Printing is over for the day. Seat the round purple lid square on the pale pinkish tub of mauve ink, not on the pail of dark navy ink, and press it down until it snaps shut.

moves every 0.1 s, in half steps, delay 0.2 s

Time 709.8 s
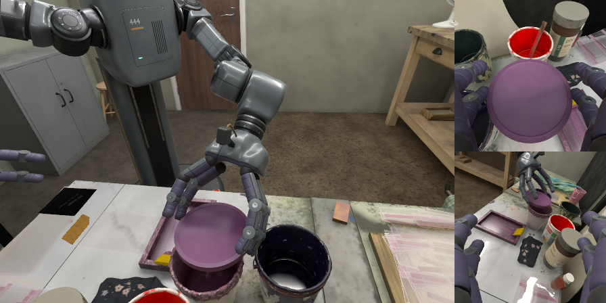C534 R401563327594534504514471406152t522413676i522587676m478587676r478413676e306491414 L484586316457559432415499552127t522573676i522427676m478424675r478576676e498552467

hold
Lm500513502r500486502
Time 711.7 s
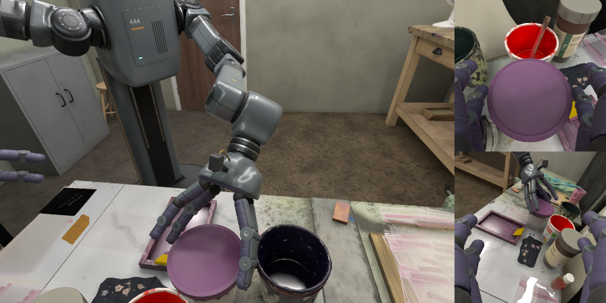C534 R401563327594534504514471406152t522413676i522587676m478587676r478413676e306491414 L483593312458559431415500552151t522587676i522412676m478418679r478582679e494551465

L507454510
L507456510m500499499
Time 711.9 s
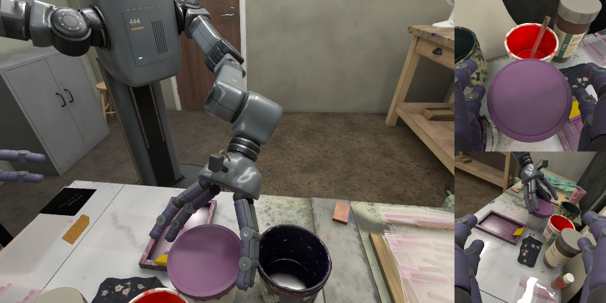C534 R401563327594534504514471406152t522413676i522587676m478587676r478413676e306491414 L483592313458559431415500552151t522588676i522412676m478414677r478586676e495551466

L504478505
hold
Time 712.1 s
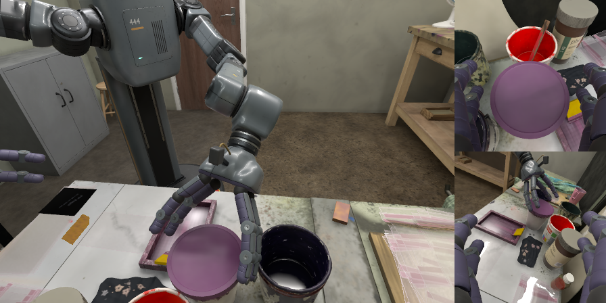C534 R401563327594534504514471406152t522413676i522587676m478587676r478413676e306491414 L484587314458559431415500552151t522588676i522412676m478413677r478587676e498551467

hold
hold
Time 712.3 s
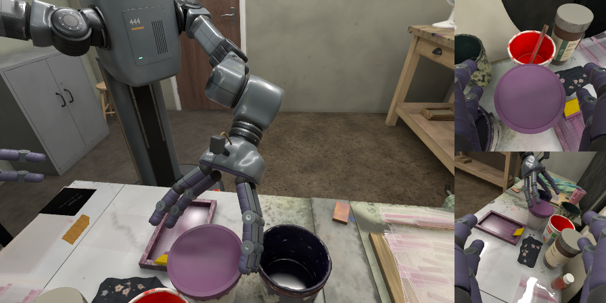C534 R401563327594534504514470406152t522413676i522587676m478587676r478413676e306491414 L484585314458559431415500552151t522588676i522412676m478413676r478587676e498551467

Lt500490504i500506503m500506503r500494503
Lt500452512i500521508m500527510r500479508
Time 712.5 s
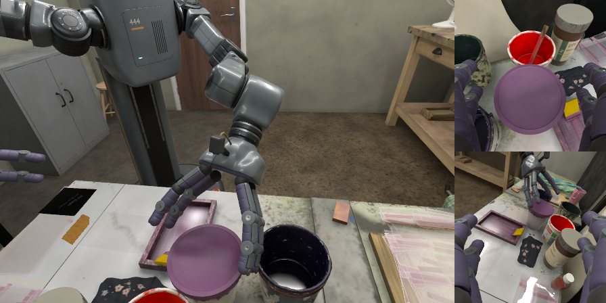C534 R401563327594534504514471406152t522413676i522587676m478587676r478413676e306491414 L484586314458559431415500552151t522588676i522412676m478413676r478587676e498551467

Lt500415507i500548512m500554512r500454512
Lt500390485i500571507m500564508r500429507
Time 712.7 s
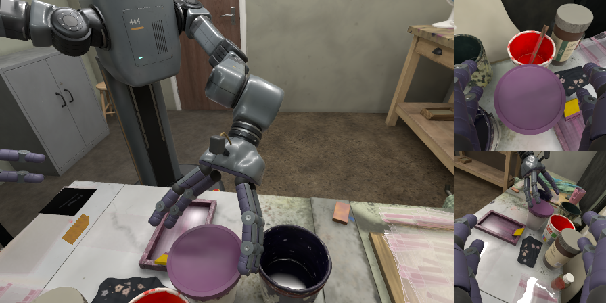C534 R401563327594534504514470406152t522413676i522587676m478587676r478413676e306491414 L484585314458559431415500552148t522582678i522415677m478415677r478585677e498551467

Lt500408469i500553504m500546503r500447504
Lt500447473r500469500
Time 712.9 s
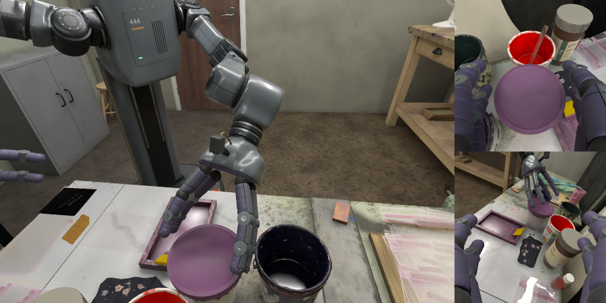C534 R401563327594534504514471406152t522413676i522587676m478587676r478413676e306491414 L484586314458559431415500552064t522524688i522442686m478446687r478559686e498551467

Lm500510499
Lt500483487i500520499m500510498r500492499
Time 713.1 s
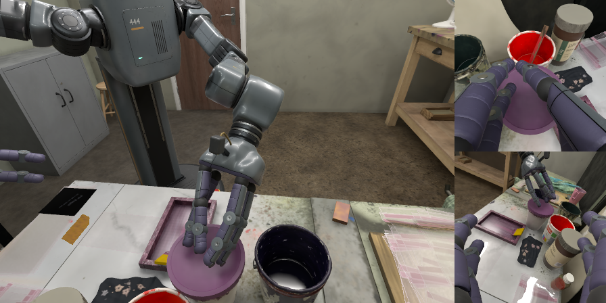C534 R401563327594534504514471406152t522413676i522587676m478587676r478413676e306491414 L484586314458559431415500552000t522476674i522464689m478477688r478521688e498551467

Lt500483487i500520499
L501506502t500484486i500519499m500506499
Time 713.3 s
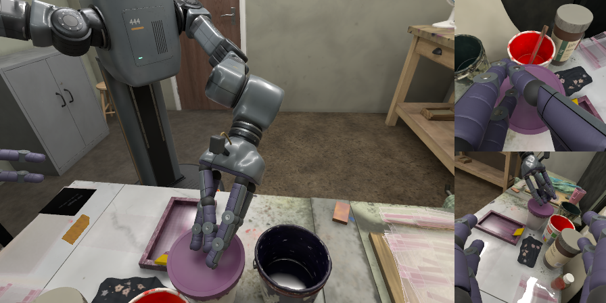C534 R401563327594534504514470406152t522413676i522587676m478587676r478413676e306491414 L484585314458559431415500552000t522473673i522461689m478481688r478517688e498551467

L501516502t500481483i500518499
L500524500i500517499
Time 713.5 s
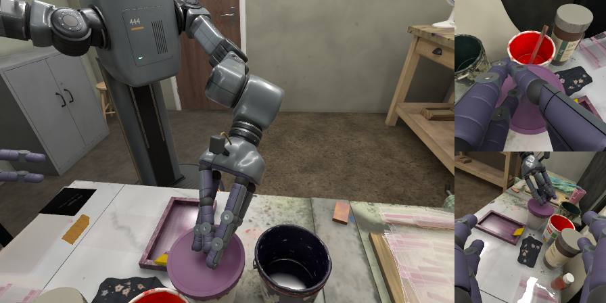C534 R401563327594534504514471406152t522413676i522587676m478587676r478413676e306491414 L484586314458559431415500552000t522474674i522461690m478487686r478512687e498551467

L498526501t500480483
L498530501t500481483
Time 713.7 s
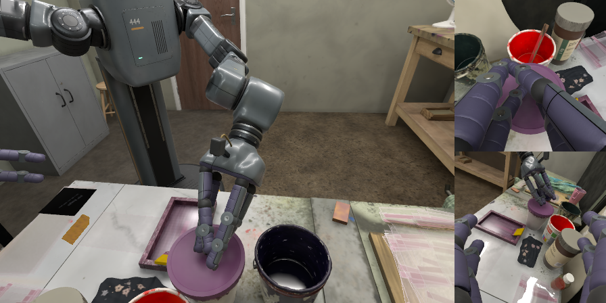C534 R401563327594534504514470406152t522413676i522587676m478587676r478413676e306491414 L484588314458559431415500552000t522474673i522461690m478488686r478511687e497552467

L500542500t500482483i500517499
L500550500503500500500t500484484r500501500
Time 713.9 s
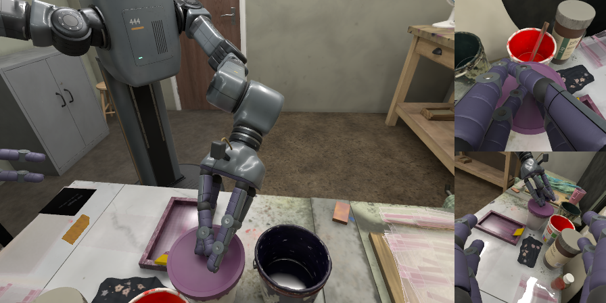C534 R401562327594534504514470406152t522413676i522587676m478587676r478413676e306491414 L484588314458558431415501552000t522473672i522460689m478488687r478510687e497552467

L500560497t500482482i500516499m500502500
L500562497t500483482i500515500r500503500
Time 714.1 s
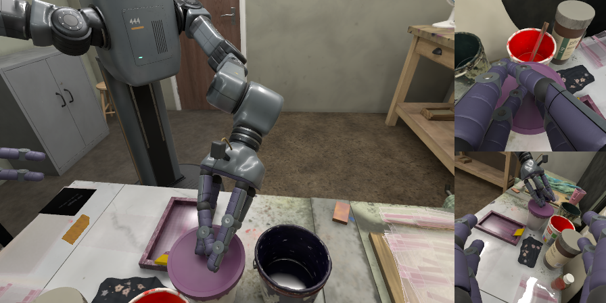C534 R401562328594534504514470406152t522413676i522587676m478587676r478413676e306491414 L484588314458557430415501552000t522473671i522461689m478487687r478510687e497553467

Li500516500
L502564496t500486485i500515500
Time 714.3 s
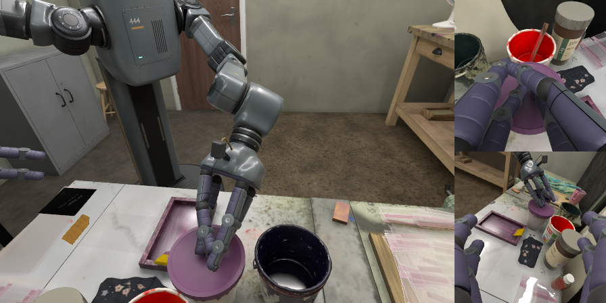C534 R401562328594534504514470406152t522413676i522587676m478587676r478413676e306491414 L484588314458557429415501552000t522473670i522461689m478487687r478510686e496553467

Lt500485485i500514500
L500562497i500512500m500501500
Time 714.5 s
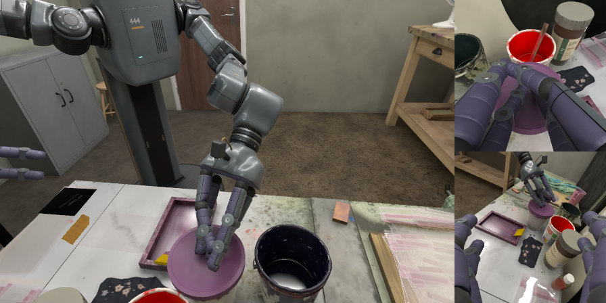C534 R401562328594534504514470406152t522413676i522587676m478587676r478413676e306491414 L484588314458557429415501552000t522474669i522459690m478488687r478510686e496553467

L500544497t500481482
L500516497t500486486i500511500m500499500r500501500
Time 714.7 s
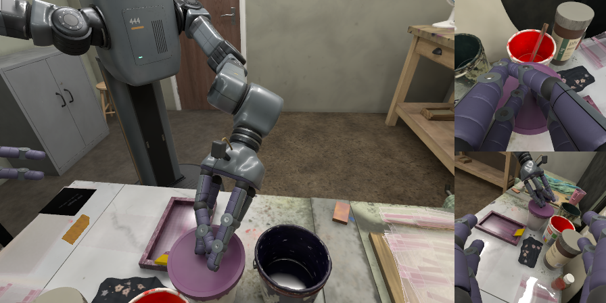C534 R401562328594534504514470406152t522413676i522587676m478587676r478413676e306491414 L484588314458557429415501552000t522474669i522460690m478488687r478510686e496553467

L502488499t500484485m500500499e511488502
L504462502501500502500t500486487i500512500e519486506
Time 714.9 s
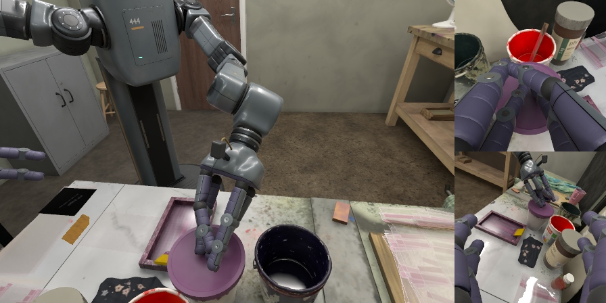C534 R401563327594534504514470406152t522413676i522587676m478587676r478413676e306491414 L484588314458558430415501552000t522474669i522460690m478488687r478511686e497553467

R500496503 L508434514t500482484m500501499r500501501
L515426531497500502500t500484486r500500501
